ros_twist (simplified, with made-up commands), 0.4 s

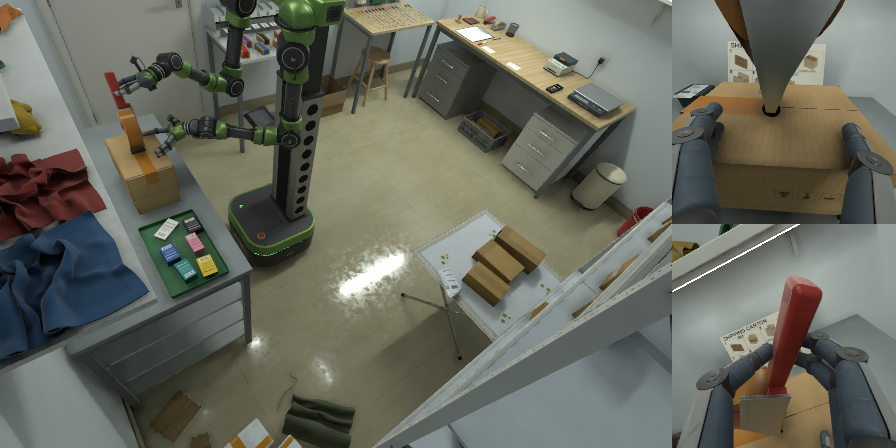R 643 -86 430, 95 -5 -30, -14 -95 -28, 16, tips 0 -18 144, 12 18 147, -12 12 146. L 588 -5 226, 97 5 -22, 4 -100 -7, 126, tips 0 75 145, 12 -74 147, -12 -75 146. Base. Camera 809 1331 1333, -46 -43 -77, -81 57 16

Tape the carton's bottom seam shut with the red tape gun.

right_twist: {linear: {x: 0.002, y: -0.214, z: 0.001}, angular: {x: 0.00, y: -0.02, z: 0.01}}
right_gripper: {position: 0.002}
right_thumb: {thumb_x: 0.000, thumb_y: 0.000, thumb_z: 0.000}
right_index: {index_x: 0.000, index_y: 0.000, index_z: 0.000}
right_middle: {middle_x: 0.000, middle_y: 0.000, middle_z: 0.000}
left_twist: {linear: {x: 0.000, y: 0.000, z: 0.000}, angular: {x: 0.00, y: 0.00, z: 0.00}}
left_gripper: {position: 0.126}
left_thumb: {thumb_x: 0.000, thumb_y: 0.000, thumb_z: 0.000}
left_index: {index_x: 0.000, index_y: 0.000, index_z: 0.000}
left_middle: {middle_x: 0.000, middle_y: 0.000, middle_z: 0.000}
cmd_vel: {linear: {x: 0.000, y: 0.000}, angular: {z: 0.000}}
